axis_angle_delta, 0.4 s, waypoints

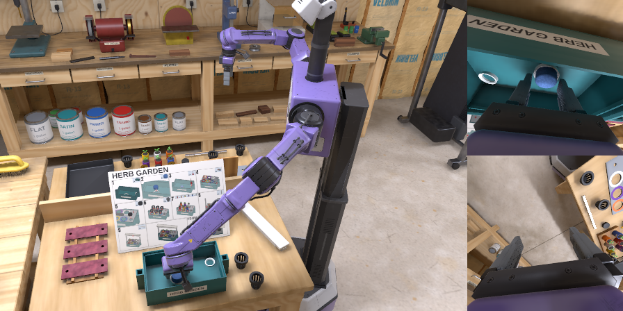R 430 -384 313, 0 0 -100, 0 100 0, 94. L 451 585 31, 15 -34 -93, 92 38 1, 52. Base. Camera 187 1414 1152, 9 -81 -59, -99 -14 4

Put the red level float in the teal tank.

right position: 0.0 0.0 0.0
left position: 0.6 -1.6 10.3; rotation: -0.13 0.08 0.99 4.1
base: 0.0 0.0 0.0
